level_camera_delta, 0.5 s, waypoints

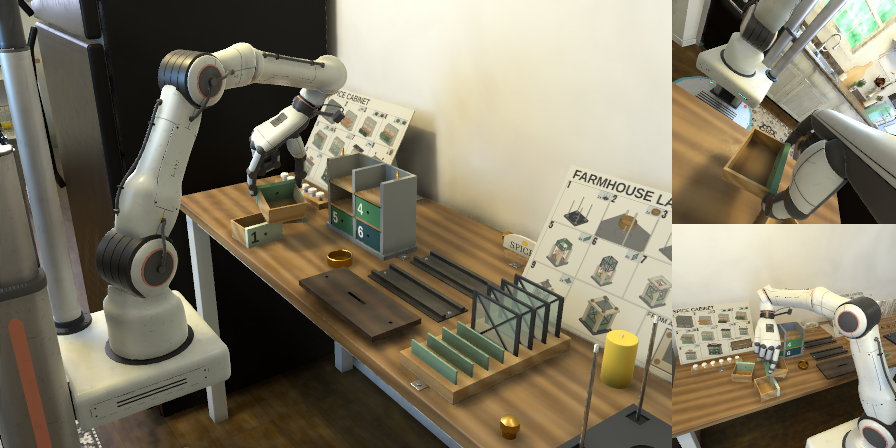R -161 556 1564, -7 99 15, -91 0 -41, 63, tips 21 9 177, 22 124 178, 9 64 89, -14 62 79, -31 60 72. Base. Camera 694, -1 39 92, 100 2 0

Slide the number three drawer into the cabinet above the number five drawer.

R502500487502481497484t501526498i501474498m500499500r500500500l501500500 B500500500
